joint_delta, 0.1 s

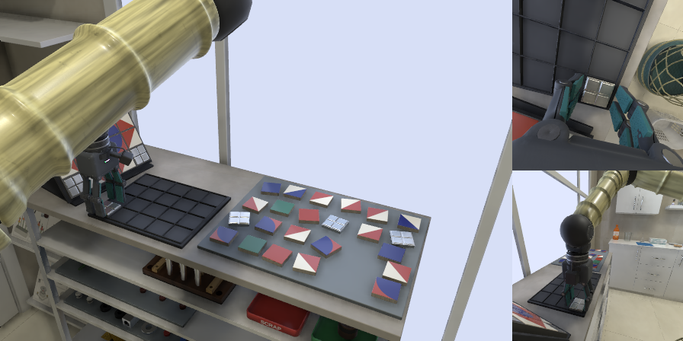R joints 114 28 45 104 -74 -54 -10, 729 -108 36, 0 0 -100, -95 30 0, 58. Torso joints 675. Camera -93 -598 630, 86 13 -50, 15 -99 1

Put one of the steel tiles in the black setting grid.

R503501502500505496492463
